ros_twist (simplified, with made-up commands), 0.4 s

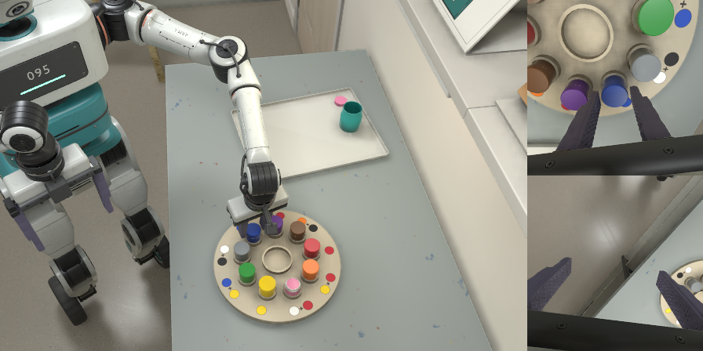R 466 -100 313, 0 0 -100, 0 100 0, 128. L 551 256 67, -20 5 -98, -22 -98 0, 45. Camera 1108 -157 1123, -49 39 -78, 62 79 1

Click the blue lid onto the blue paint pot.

right_twist: {linear: {x: 0.000, y: 0.000, z: 0.000}, angular: {x: 0.00, y: 0.00, z: 0.00}}
right_gripper: {position: 0.128}
left_twist: {linear: {x: -0.014, y: 0.002, z: 0.028}, angular: {x: 0.00, y: 0.00, z: 0.00}}
left_gripper: {position: 0.045}
